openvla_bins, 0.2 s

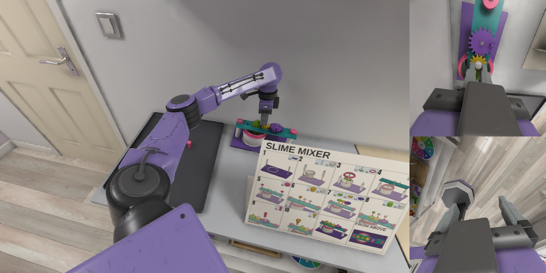R 451 457 128, 0 69 72, 53 61 -59, 94. L 257 -67 771, 14 72 68, -30 69 -66, 14. Base. Head 58 46. Camera 648, 0 -69 -72

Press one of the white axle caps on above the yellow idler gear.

128 128 128 128 128 128 255 128 130 130 128 128 128 0 128 128 128 128 128
